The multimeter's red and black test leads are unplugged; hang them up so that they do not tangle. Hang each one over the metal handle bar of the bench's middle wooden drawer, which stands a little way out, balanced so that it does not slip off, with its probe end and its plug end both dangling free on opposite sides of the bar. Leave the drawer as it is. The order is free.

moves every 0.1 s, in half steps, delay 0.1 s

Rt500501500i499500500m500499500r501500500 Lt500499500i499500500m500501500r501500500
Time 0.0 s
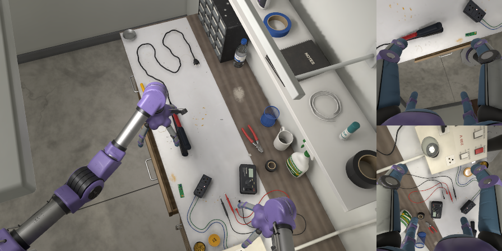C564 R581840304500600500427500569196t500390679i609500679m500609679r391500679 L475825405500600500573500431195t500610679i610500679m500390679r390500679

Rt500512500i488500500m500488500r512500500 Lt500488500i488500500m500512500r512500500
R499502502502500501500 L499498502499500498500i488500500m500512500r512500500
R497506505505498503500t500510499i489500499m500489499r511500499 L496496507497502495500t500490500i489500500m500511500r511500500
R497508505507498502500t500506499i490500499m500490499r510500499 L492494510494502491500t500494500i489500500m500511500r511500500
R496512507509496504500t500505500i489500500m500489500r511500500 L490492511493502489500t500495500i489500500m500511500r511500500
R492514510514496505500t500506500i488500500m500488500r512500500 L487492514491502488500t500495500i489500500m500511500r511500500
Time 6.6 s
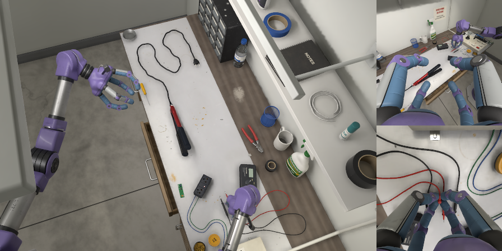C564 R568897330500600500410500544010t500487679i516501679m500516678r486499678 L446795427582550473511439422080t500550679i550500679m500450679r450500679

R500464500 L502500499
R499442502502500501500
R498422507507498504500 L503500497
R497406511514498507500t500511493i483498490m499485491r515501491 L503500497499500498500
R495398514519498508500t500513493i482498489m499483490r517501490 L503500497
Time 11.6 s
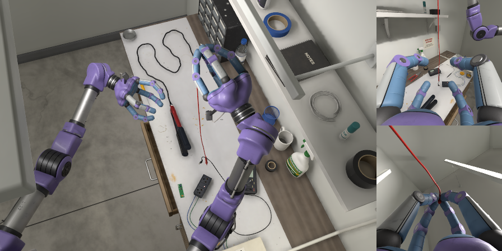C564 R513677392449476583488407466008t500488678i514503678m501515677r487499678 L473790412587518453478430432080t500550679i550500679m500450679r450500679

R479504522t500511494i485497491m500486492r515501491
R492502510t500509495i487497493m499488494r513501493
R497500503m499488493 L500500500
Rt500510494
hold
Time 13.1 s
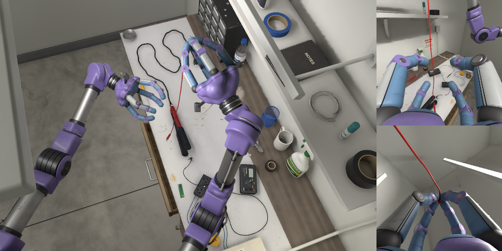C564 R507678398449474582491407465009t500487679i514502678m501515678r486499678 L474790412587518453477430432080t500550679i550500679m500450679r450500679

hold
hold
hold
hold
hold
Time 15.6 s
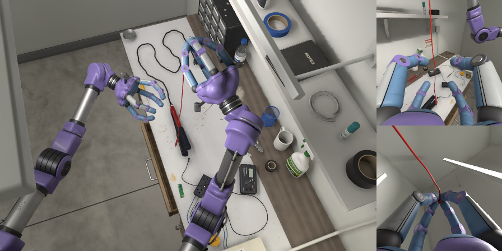C564 R507678398449474582491407465009t500487679i514502678m501515678r486499678 L474790412587518453477430432080t500550679i550500679m500450679r450500679

hold
hold
hold
hold
hold
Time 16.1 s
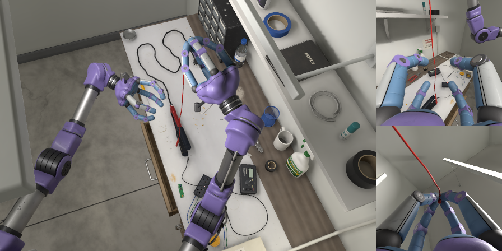C564 R507678398449474582491407465008t500487678i514502678m501515678r486499678 L474790412587518453477430432080t500550679i550500679m500450679r450500679

hold
hold
hold
hold
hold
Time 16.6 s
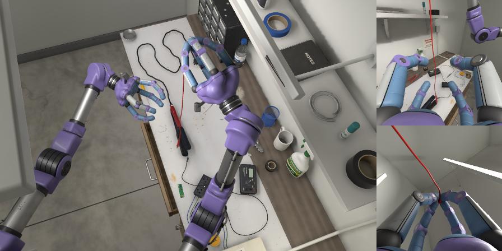C564 R507678398449474582491407465008t500487678i514502678m501515678r486499678 L474790412587518453477430432080t500550679i550500679m500450679r450500679

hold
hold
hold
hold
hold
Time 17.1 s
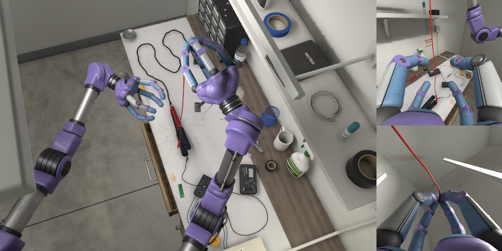C564 R507678398449474582491407465008t500487678i514502678m501515678r486499678 L474790412587518453477430432080t500550679i550500679m500450679r450500679

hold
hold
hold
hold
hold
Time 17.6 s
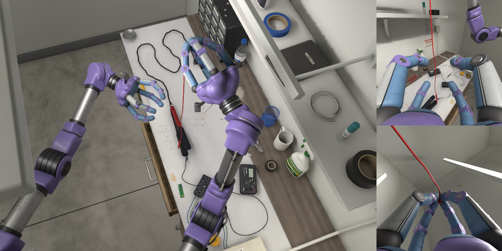C564 R507678398449474582491407465008t500487678i514502678m501515678r486499678 L474790412587518453477430432080t500550679i550500679m500450679r450500679

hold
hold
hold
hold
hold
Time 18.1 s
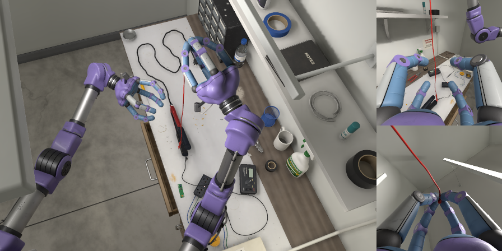C564 R507678398449474582491407465008t500487678i514503678m501515678r486499678 L474790412587518453477430432080t500550679i550500679m500450679r450500679

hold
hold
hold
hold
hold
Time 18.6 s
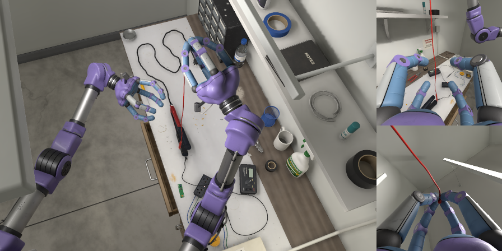C564 R507678398449474582491407465008t500487678i514503678m501515678r486499678 L474790412587518453477430432080t500550679i550500679m500450679r450500679

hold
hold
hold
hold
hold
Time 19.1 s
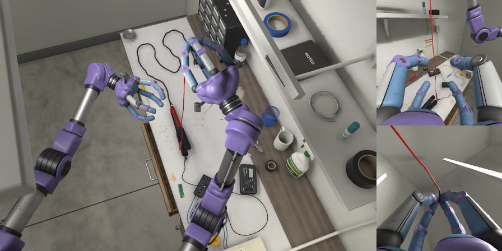C564 R507678398449474582491407465008t500487678i514503678m501515678r486499678 L474790412587518453477430432080t500550679i550500679m500450679r450500679

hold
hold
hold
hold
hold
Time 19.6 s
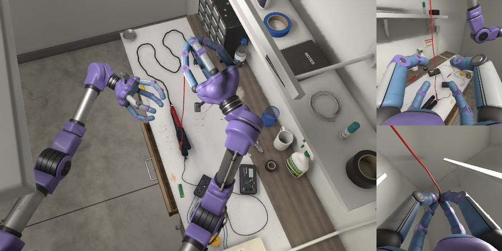C564 R507678398449474582491407465008t500487678i514502678m501515678r486499678 L474790412587518453477430432080t500550679i550500679m500450679r450500679

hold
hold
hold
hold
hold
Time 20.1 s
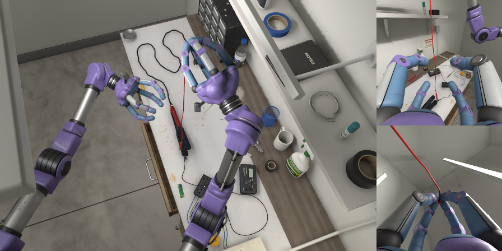C564 R507678398449474582491407465008t500487678i514503678m501515678r486499678 L474790412587518453477430432080t500550679i550500679m500450679r450500679

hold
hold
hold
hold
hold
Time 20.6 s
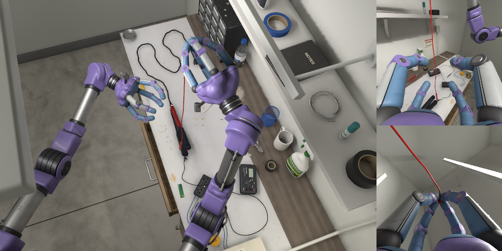C564 R507678398449474582491407465008t500487678i514502678m501515678r486499678 L474790412587518453477430432080t500550679i550500679m500450679r450500679

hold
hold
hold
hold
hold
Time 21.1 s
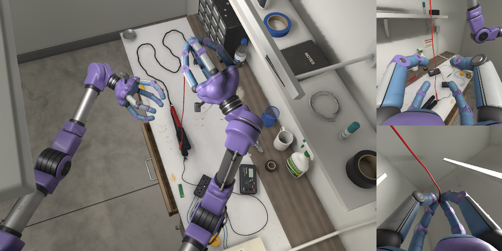C564 R507678398449474582491407465008t500487678i514502678m501515678r486499678 L474790412587518453477430432080t500550679i550500679m500450679r450500679

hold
L508502498500498500500t500494500i495500500m500506500r505500500
L518504497t500499500i498500500m500502500r502500500
L533510493500498500500t500494498i491500498m500508498r509500498
L549510489500496500500t500495500i495500500m500505500r505500500
